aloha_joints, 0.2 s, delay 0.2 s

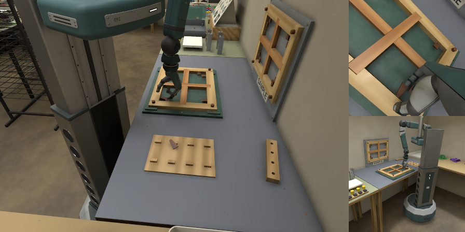R joints -83 76 120 -17 53, 59 271 844, -52 -29 -80, 69 40 -60, 29, tips 15 17 125, 15 78 126, 6 44 74. Torso joints 900. Base. Camera 572 -390 1366, -45 65 -62, 82 57 1
[-1.443, 1.324, 2.103, -0.293, 0.925, 0.30, 0.015, 0.017, 0.125, 0.015, 0.078, 0.126, 0.006, 0.044, 0.074, 0.900, 0.000, 0.000, 0.000]

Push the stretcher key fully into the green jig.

[-1.457, 1.315, 2.114, -0.291, 0.938, 0.30, 0.015, 0.016, 0.124, 0.016, 0.076, 0.125, 0.006, 0.044, 0.074, 0.900, 0.000, 0.000, 0.000]
